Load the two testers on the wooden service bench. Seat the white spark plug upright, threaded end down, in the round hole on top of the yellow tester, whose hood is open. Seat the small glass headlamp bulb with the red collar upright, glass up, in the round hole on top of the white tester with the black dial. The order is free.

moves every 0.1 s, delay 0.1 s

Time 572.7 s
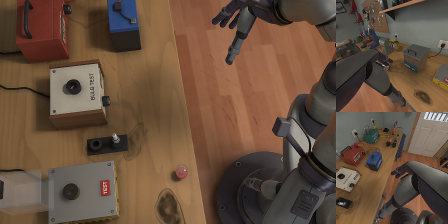C567 R530666366455586475493524597105t516488636i528615637m505616638r482616634 L531663268460591505529508595106t517512636i528385637m505384638r482384634

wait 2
Rr501490502
Rr504459498
Rr506431479
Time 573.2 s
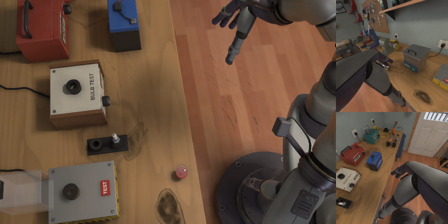C567 R530666366455586475493524597105t516488636i528615637m506616638r483614634 L531663268460592505529508595106t517512636i528385637m505384638r482384634

Rr505431459
Rr503458464
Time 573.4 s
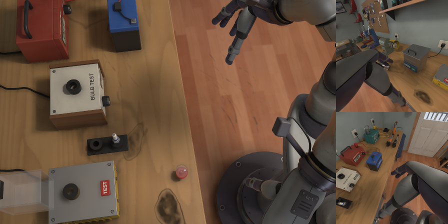C567 R530666366455586475493524597105t516488636i528615637m506616638r486576632 L531663268460592505529508595106t517512636i528385637m505384638r482384634

Rr501482473
Rr500494486
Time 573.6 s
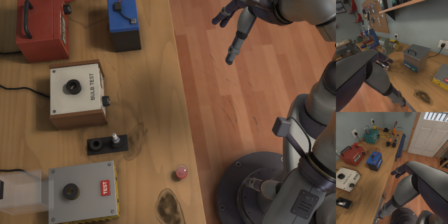C567 R530666366455586475493524597105t516488636i528615637m506616638r489537602 L531663268460592505529508595106t517512636i528385637m506384638r482384634

hold
hold
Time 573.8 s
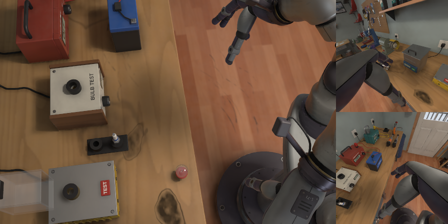C567 R530666366455586475493524597105t516488636i528615637m505616638r489532592 L531663268460592505529508595106t517512636i528385637m505384638r482384634

Lr501510502
Lr504541499
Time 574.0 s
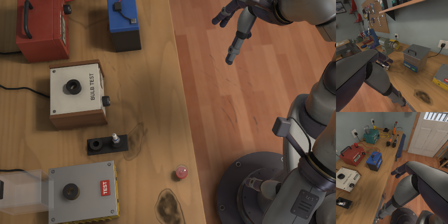C567 R530666366455586475493524597105t516488636i528615637m506616638r489531588 L531663268460592505529508595106t517512636i528385637m506384638r482384634

Lr506569479
Lr505570459
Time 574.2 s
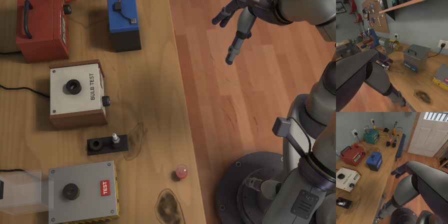C567 R530666366455586475493524597105t516488636i528615637m505616638r489531588 L531663268460592505529508595106t517512636i528385637m505384638r484397636

Lr503543463
hold
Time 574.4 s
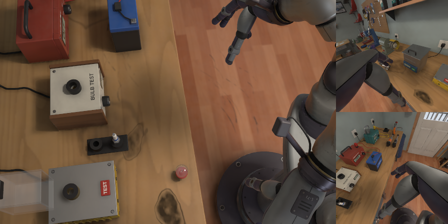C567 R530666366455586475493524597105t516488636i528615637m506616638r489531588 L531663268460592505529508595106t517512636i528385637m506384638r488451617

Lr500505490
Lr500503491
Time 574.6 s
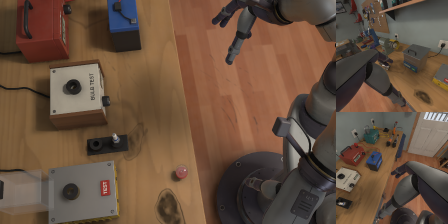C567 R530666366455586475493524597105t516488636i528615637m506616638r489531588 L531663268460592505529508595106t517512636i528385637m506384638r489466597

R500501499
R500504495499497499500
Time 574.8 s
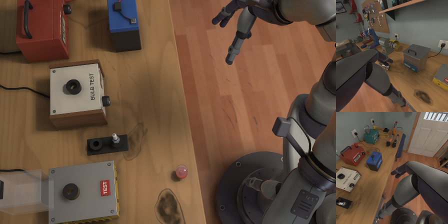C567 R530666366455586475493524597105t516488636i528615637m505616638r489531588 L531663268460592505529508595106t516512636i528385637m506384638r489468592

R499509489498493496500
R499514481497489494500
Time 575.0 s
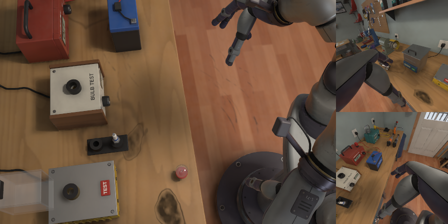C567 R530667365456586474491525596105t516488636i528615637m505616638r489531588 L531663268460592505529508595106t516512636i528385637m506384638r489469589

R500520473495485493500
R502524466493481492500
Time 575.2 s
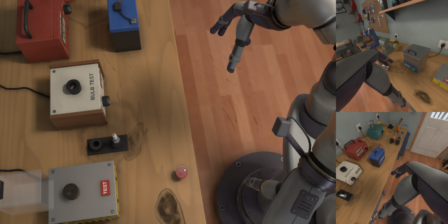C567 R530670361462587469485527595105t516488636i528615637m505616638r489531588 L531663268460592505529508595106t516512636i528385637m506384638r489469588

R504527460491477491500
R506528454489474492500
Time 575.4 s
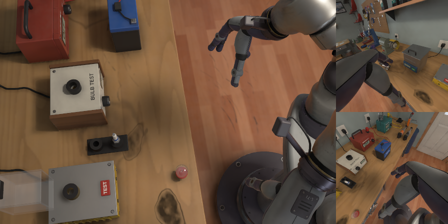C567 R530675353473587460473533590105t516488636i528615637m506616638r489531588 L531663268460592505529508595106t516512636i528385637m506384638r489469588

R509527450487473493500
R511525447484472494500
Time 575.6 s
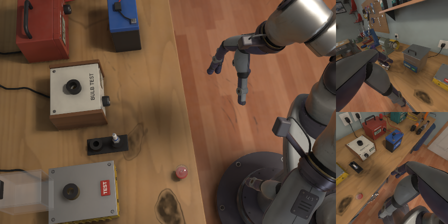C567 R532682343487585449458542581105t516488636i528615637m506616638r489531588 L531663268460592505529508595106t516512636i528385637m506384638r489469588

R511523445482471497500
R511519443480472500500
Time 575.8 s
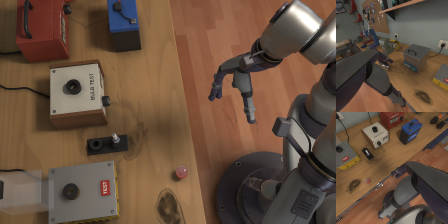C567 R535687330503579439445553565105t516488636i528615637m505616638r489531588 L531663268460592505529508595106t516512636i528385637m506384638r489469588

R510514445479474504500
R506509449478478508500
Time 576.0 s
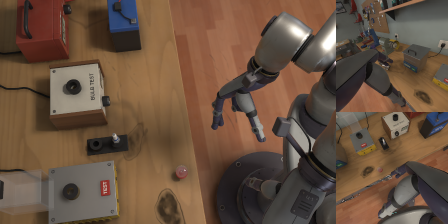C567 R538691317518570430434561544105t516488636i528615637m506616638r489531588 L531663268460592505529508595106t516512636i528385637m506384638r489469588

R501505456478483511500
R494503462480488514500
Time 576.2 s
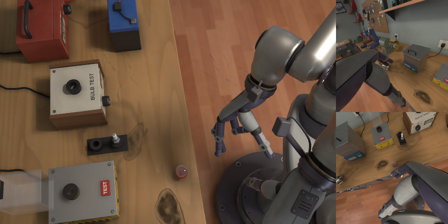C567 R540693305527559424424562521105t516488636i528615637m506616638r489531588 L531663268460592505529508595106t516512636i528385637m506384638r489469588

R488504469482493518500
R483505479486499520500
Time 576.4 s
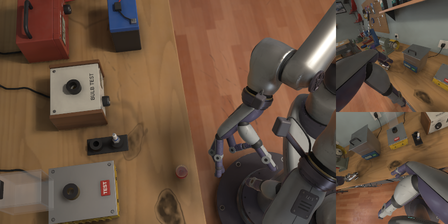C567 R539693297529550419417555504105t516488636i528615637m506616638r489531588 L531663268460592505529508595106t516512636i528385637m505384638r489469588

R478507488491504520500
R474510496495508520500
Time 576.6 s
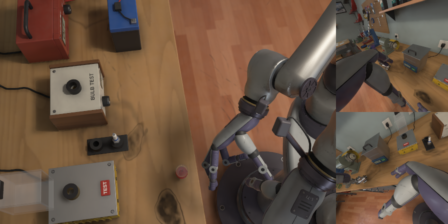C567 R535694291524545414409542497105t516488636i528615637m505616638r489531588 L531663268460592505529508595106t516512636i528385637m505384638r489469588

R473514505500511519500
R473519513505513518500
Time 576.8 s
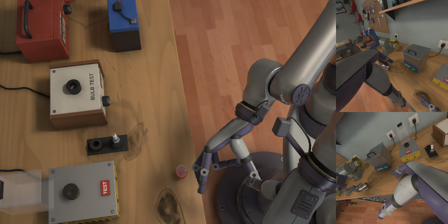C567 R529696290512544411404528501105t516488636i528615637m506616638r489531588 L531663268460592505529508595106t516512636i528385637m505384638r489469588

R476521519509514515500
R479524524512515512500
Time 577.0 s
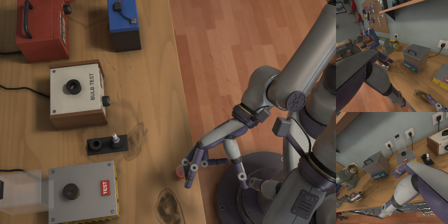C567 R522700293497548412402514511105t517488636i528615637m506616638r489531588 L531663268460592505529508595106t516512636i528385637m506384638r489469588

R483525527515514510500
R488523527516513507500
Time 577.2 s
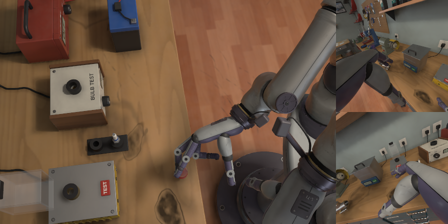C567 R517705298483554418403504523105t516488636i528615637m506616638r489531588 L531663268460592505529508595106t516512636i528385637m505384638r489469588

R492521526515511505500
R495519524513509503500
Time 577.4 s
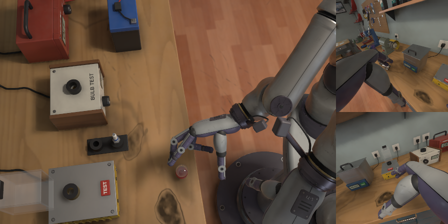C567 R514711305471563427406495533105t516488636i528615637m506616638r489531588 L531663268460592505529508595106t516512636i528385637m506384638r489469588

R497516521512507501500
R499511515509505501500
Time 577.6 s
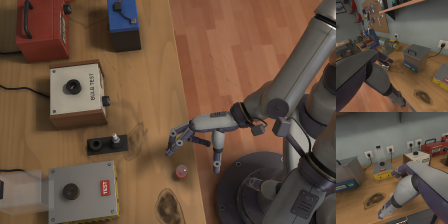C567 R512715311465569436408489538105t516488636i528615637m506616638r489531588 L531663268460592505529508595106t516512636i528385637m505384638r489469588

R500507510506504500500
R500503504503502500500
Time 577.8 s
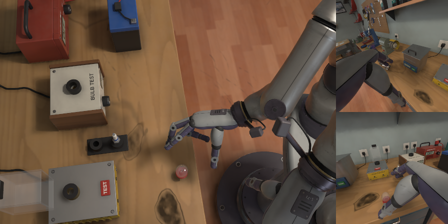C567 R512718315462573443410485541105t516488636i528615637m505616638r489531588 L531663268460592505529508595106t516512636i528385637m505384638r489469588

hold
hold
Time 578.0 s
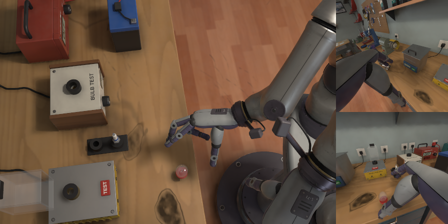C567 R512719316461574446411484542105t516488636i528615637m506616638r489531588 L531663268460592505529508595106t516512636i528385637m506384638r489469588

hold
R500505499t500505501i499495501m500494500
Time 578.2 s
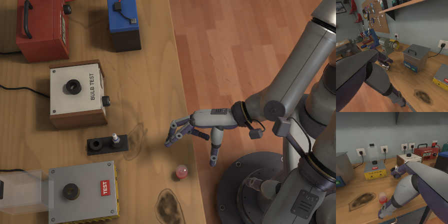C567 R512719316461574446411484542105t516488636i528615637m505616638r489531588 L531663268460592505529508595106t516512636i528385637m505384638r489469588

R499510498t500511501i499489501m500489500
R497513496t500512501i499487500m500488500
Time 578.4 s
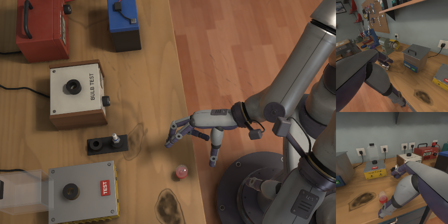C567 R512720316461574446411484542105t517490636i528612638m506613638r489531588 L531663268460592505529508595106t516512636i528385637m506384638r489469588

R496514494t500512500i499490500m500488500
R495515493t500511500i499490500m500488500
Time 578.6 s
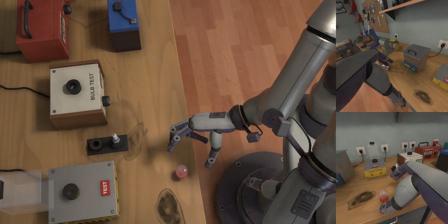C567 R511723315461574446411484542088t517499637i527603638m506605638r489531588 L531663268460592505529508595106t516512636i528385637m506384638r489469588

R494516491t500512500i499489500m500488500
R494514491t500513500i499490500m500488500
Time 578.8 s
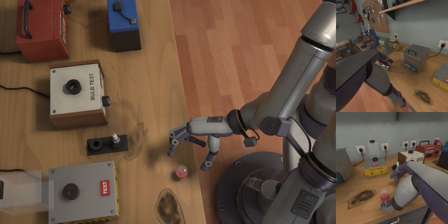C567 R510727313461574446411484542075t517506637i527597638m506597638r489531588 L531663268460592505529508595106t516512636i528385637m506384638r489469588

R494512491t500510500i499490500m500495500
R495511493t500503500i500496500m500495500
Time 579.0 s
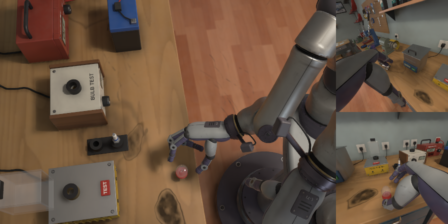C567 R508730311461574446411484542060t517513637i526591638m506590638r489531588 L531663268460592505529508595106t516512636i528385637m505384638r489469588

R496509494t500502500i500496500m500496500
R497507495t500502499i500498499r500499500
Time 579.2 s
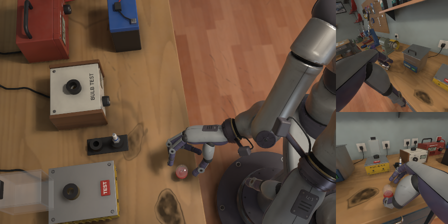C567 R507732310461574446411484542055t517516637i526587638m506588638r489531588 L531663268460592505529508595106t516512636i528385637m505384638r489469588

R497505496t501513498i499493499m500493498r500499496
R498503498t500501500i500498500m500499500r500499500
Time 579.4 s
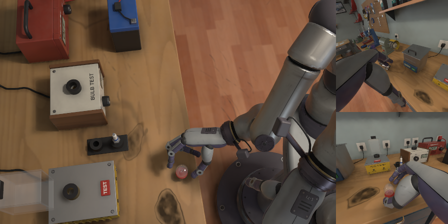C567 R506733309461574446411484542051t517518637i526585638m506586638r489531588 L531663268460592505529508595106t516512636i528385637m505384638r489469588

Ri500501500m500501500r500500501
hold
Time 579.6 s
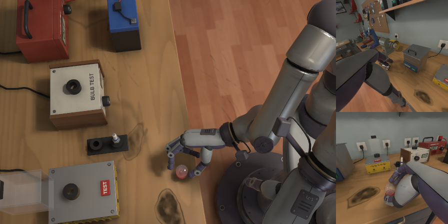C567 R506734308461574446411484542045t517522636i525583638m506583637r489530586 L531663268460592505529508595106t516512636i528385637m505384638r489469588

hold
Rt500503500i500497500m500497500
Rt500505500i500495500m500495500
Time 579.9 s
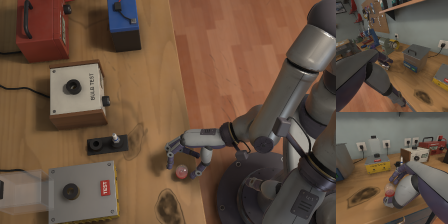C567 R506734308461574446411484542051t517518637i526585638m506585638r489530588 L531663268460592505529508595106t516512636i528385637m505384638r489469588

hold
Rt500504500i500496500m500495500
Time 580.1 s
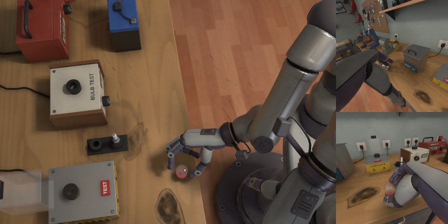C567 R506734308461574446411484542044t517521637i525582638m505582638r489530588 L531663268460592505529508595106t516512636i528385637m505384638r489469588

Rt500504500i500496500m500495500
Rt500504500i500496500
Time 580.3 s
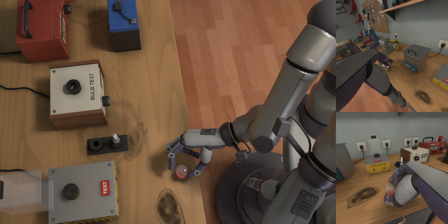C567 R506734308461574446411484542040t517523637i525580638m505579638r489530588 L531663268460592505529508595106t516512636i528385637m506384638r489469588

Rt500504500i500496500m500495500
Rt500504500i500496500m500495500
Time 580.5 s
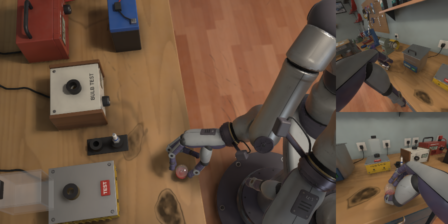C567 R506734308461574446411484542034t517526637i525577638m506576638r489530588 L531663268460592505529508595106t516512636i528385637m506384638r489469588

Rt500504500i500496500
Rt500504500i500496500m500495500
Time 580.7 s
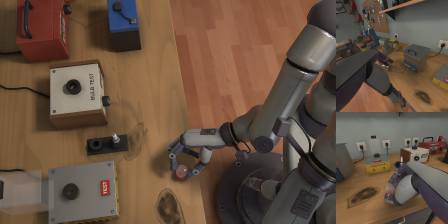C567 R506734308461574446411484542029t517528637i525575638m505573638r489530588 L531663268460592505529508595106t516512636i528385637m505384638r489469588

Rt500505500i500496500m500496500
Rt499500500i500501500m500495500
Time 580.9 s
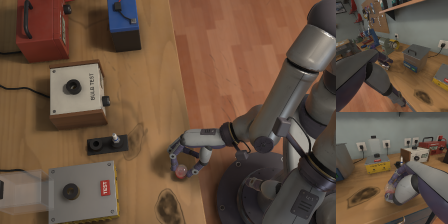C567 R506734308461574446411484542026t517529637i524573638m506571638r489530588 L531663268460592505529508595106t516512636i528385637m505384638r489469588

Ri500501500m500495500
Rt500503499i500499500m500500499
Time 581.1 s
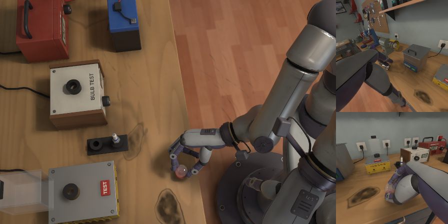C567 R506734308461574446411484542025t517529637i524573638m506569638r489530588 L531663268460592505529508595106t516512636i528385637m506384638r489469588

Rt501509498i500496499m500499499r500500498
Rt501508498m500500499r500498495
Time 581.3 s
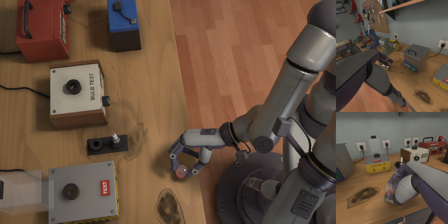C567 R506734308461574446411484542025t517529637i524573638m505569638r489530588 L531663268460592505529508595106t516512636i528385637m506384638r489469588

Rt500505499
Rt500505499m500498499r500499495
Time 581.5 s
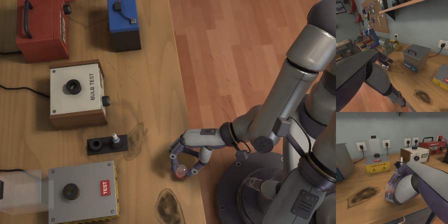C567 R506734308461574446411484542023t517531637i524572638m505569638r489529585 L531663268460592505529508595106t516512636i528385637m505384638r489469588

Rt500506499m500497499r500499495
Rr500499495
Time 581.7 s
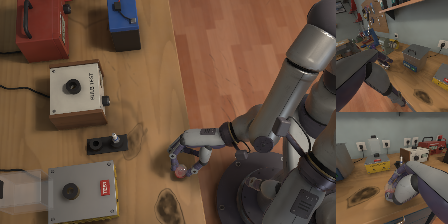C567 R506734308461574446411484542023t517531637i524572638m506569637r489529582 L531663268460592505529508595106t516512636i528385637m506384638r489469588

Rr500499495
R500499500r500500496 Lt500497501i500502501m500503500
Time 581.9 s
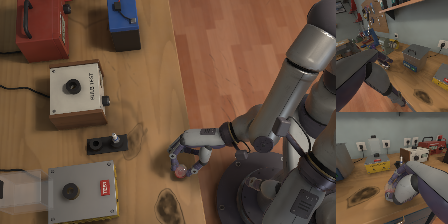C567 R506734308461574446411484542023t517531637i524572638m505569637r489528579 L531663268460592505529508595106t516512636i528385637m505384638r489469588

R499492500i500496500r500500497 Lt500492501i499508501m500508500
R497483502t501507499r500500497 Lt500489501i499511501m500512500
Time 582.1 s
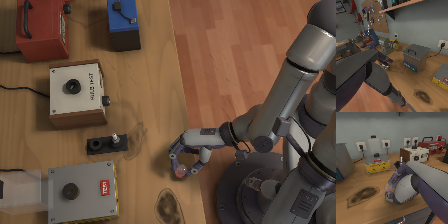C567 R506733308461574446411484542023t517531637i524572638m506569637r489528576 L531663268460592505529508595106t517511636i528386638m506386638r489469588

R493475505r500500497 Lt500488500i499511500m500512500
R488468508i500496499m500497499r500501497 L499501501t500489500i499510499m500512500
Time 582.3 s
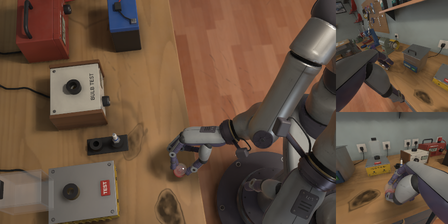C567 R505729309461574446411484542022t517531637i524572638m506568637r489528575 L531663268460592505529508595092t517503637i527394639m505394638r489469588

R483463513500502500500t501507498 L494505506500502501500t500489500i499510500m500512500
R478461516500505500500r500500498 L487510512501503503500t500487500i499511500m500512500
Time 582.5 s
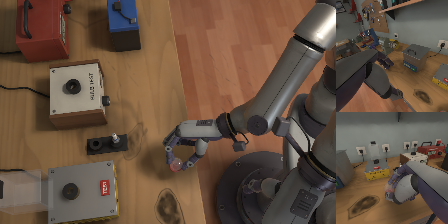C567 R502721311460574446411484543022t517532637i524572638m506568637r489528573 L531663268460591505530508595079t517496637i527401638m506401638r489469588

R474461519500507500500 L480515517502505505500t500487500i499512500m500512500
R471462521500508500500t500508498i500495499m500497499 L474520522502508507500t500489500i499510500m500512500
